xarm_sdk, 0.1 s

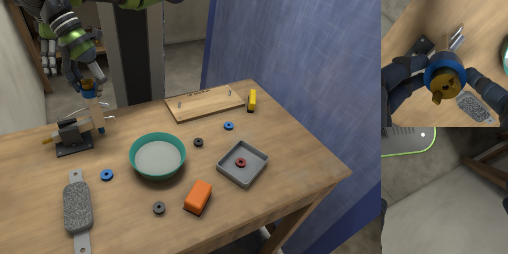R 156 -222 106, 18 0 -98, 98 0 18, 126, tips 0 -75 146, 12 74 147, -12 74 147. L 394 -45 178, 0 0 -100, 47 88 0, 38, tips 0 30 146, 12 -25 147, -12 -25 147. Camera 923 180 563, -71 6 -70, 3 100 6
right.set_servo_cartesian([155.9, -221.7, 106.0, 169.8, 0.1, 90.0])
right.set_gripper_position(850)
right.move_thumb(0.0, -74.9, 145.6)
right.move_index(11.5, 73.7, 146.7)
right.move_middle(-11.5, 73.7, 146.7)
left.set_servo_cartesian([394.4, -45.4, 178.3, 179.9, 0.1, 152.0])
left.set_gripper_position(255)
left.move_thumb(0.0, 29.6, 146.0)
left.move_index(11.5, -25.2, 146.7)
left.move_middle(-11.5, -25.3, 147.0)

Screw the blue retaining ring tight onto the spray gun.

right.set_servo_cartesian([155.8, -221.5, 106.1, 169.8, 0.1, 90.0])
right.move_index(11.5, 73.6, 146.8)
right.move_middle(-11.5, 73.6, 146.7)
left.set_servo_cartesian([395.0, -45.2, 178.9, 179.9, 0.1, 151.0])
left.set_gripper_position(153)
left.move_thumb(0.0, 18.6, 143.0)
left.move_index(11.5, -18.2, 144.7)
left.move_middle(-11.5, -17.3, 145.1)
